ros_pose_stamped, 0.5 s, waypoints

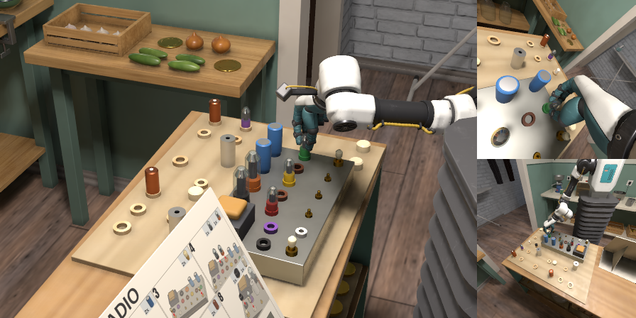R 315 -425 103, 2 -1 -100, 24 -97 1, 11, tips 14 32 124, 26 58 126, 6 57 125, -10 43 56, -22 42 51. Base. Camera 483 874 882, -2 -85 -53, -100 2 0
pose: {position: {x: 0.3146, y: -0.4253, z: 0.1028}, orientation: {x: 0.993, y: 0.119, z: 0.009, w: 0.005}}
gripper: {position: 0.0107}
thumb: {thumb_x: 0.0138, thumb_y: 0.0316, thumb_z: 0.1237}
index: {index_x: 0.0256, index_y: 0.0580, index_z: 0.1256}
middle: {middle_x: 0.0058, middle_y: 0.0566, middle_z: 0.1245}
ring: {ring_x: -0.0100, ring_y: 0.0428, ring_z: 0.0560}
little: {little_x: -0.0218, little_y: 0.0417, little_z: 0.0506}
base: {forward: 0.0000, left: 0.0000, turn_left: 0.000}

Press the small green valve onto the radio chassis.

pose: {position: {x: 0.3154, y: -0.4252, z: 0.1070}, orientation: {x: 0.993, y: 0.119, z: 0.005, w: 0.000}}
gripper: {position: 0.0000}
thumb: {thumb_x: 0.0181, thumb_y: 0.0587, thumb_z: 0.1137}
index: {index_x: 0.0214, index_y: 0.0430, index_z: 0.1198}
middle: {middle_x: 0.0055, middle_y: 0.0452, middle_z: 0.1190}
ring: {ring_x: -0.0100, ring_y: 0.0424, ring_z: 0.0560}
little: {little_x: -0.0212, little_y: 0.0410, little_z: 0.0511}
base: {forward: 0.0001, left: 0.0001, turn_left: 0.000}
